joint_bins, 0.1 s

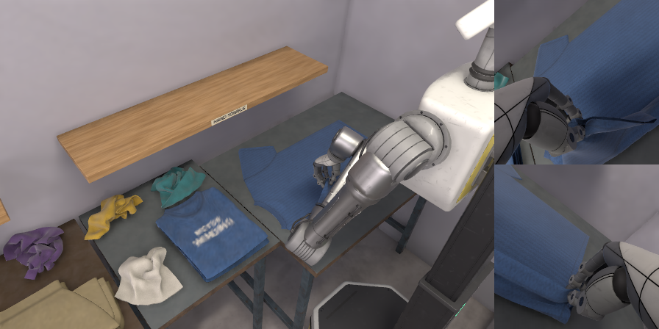R joints -34 42 -11 114 8 -27 32, 347 -455 61, 15 1 -99, 99 0 15, 0, tips 19 52 131, 26 63 137, 6 59 135, -11 53 131. L joints 15 21 -64 131 5 -109 69, 358 38 165, -31 0 -95, -95 6 30, 0, tips 19 -53 130, 24 -67 136, 6 -63 134, -12 -59 131. Torso joints 896. Base. Camera -201 887 1139, 57 -47 -67, -63 -77 0

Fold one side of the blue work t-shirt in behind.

130 128 127 126 128 129 127 0 128 128 128 128 128 128 128 128 128 128 128 128 131 126 135 120 135 129 127 0 128 128 128 128 128 128 128 128 128 128 128 128 128 128 128 128
